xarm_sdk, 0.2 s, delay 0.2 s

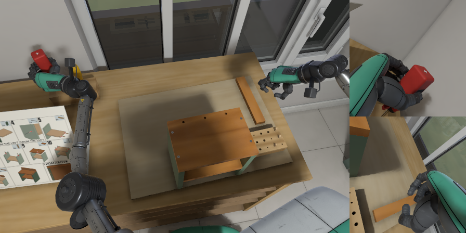R 571 -197 187, -1 0 -100, 60 80 0, 10, tips 17 29 106, 18 65 108, 7 43 74, -10 41 66, -21 39 59. L 715 607 227, 89 40 -21, 38 -92 -13, 36, tips 24 -20 125, 20 -72 126, 3 -69 125, -14 -67 121, -27 -64 109. Base. Camera 98 175 880, 50 -3 -87, -6 -100 1
right.set_servo_cartesian([571.2, -197.2, 187.3, -179.7, -0.5, 143.1])
right.set_gripper_position(85)
right.move_thumb(17.2, 29.3, 106.3)
right.move_index(17.8, 64.8, 108.0)
right.move_middle(6.6, 43.1, 74.2)
right.move_ring(-9.7, 40.6, 65.6)
right.move_little(-21.3, 38.5, 59.1)
left.set_servo_cartesian([714.7, 607.2, 226.9, -149.1, -75.8, -7.7])
left.set_gripper_position(319)
left.move_thumb(24.1, -19.6, 124.9)
left.move_index(19.8, -71.8, 126.3)
left.move_middle(3.2, -69.4, 125.3)
left.move_ring(-13.7, -66.6, 121.3)
left.move_little(-27.0, -63.8, 109.2)
base.move(0.0, 0.0, 0.0)

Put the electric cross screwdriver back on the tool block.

right.set_servo_cartesian([570.9, -197.4, 187.5, -179.7, -0.5, 143.1])
right.set_gripper_position(86)
right.move_thumb(17.2, 28.8, 106.4)
right.move_index(18.0, 64.4, 107.9)
right.move_middle(6.6, 43.1, 74.4)
right.move_ring(-9.8, 40.2, 64.9)
right.move_little(-21.1, 38.5, 59.2)
left.set_servo_cartesian([714.4, 606.5, 192.7, -148.9, -75.9, -7.9])
left.set_gripper_position(190)
left.move_thumb(23.3, -37.6, 121.2)
left.move_index(20.7, -61.2, 123.9)
left.move_middle(4.1, -64.4, 123.9)
left.move_ring(-13.5, -65.6, 121.3)
left.move_little(-26.9, -63.8, 109.2)
